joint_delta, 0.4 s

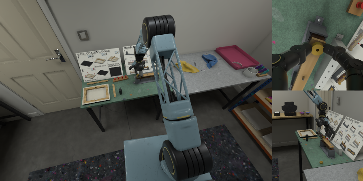R joints -5 54 -2 85 4 37 -22, 840 59 114, 7 2 -100, 92 39 7, 20, tips 0 -23 175, 30 108 170, 0 20 178, -30 110 168. Torso joints 607. Camera 14 193 954, 60 -8 -80, -14 -99 0

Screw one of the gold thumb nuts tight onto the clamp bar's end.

R477500468502531499597484t500526488i500492505m500459478r500489507
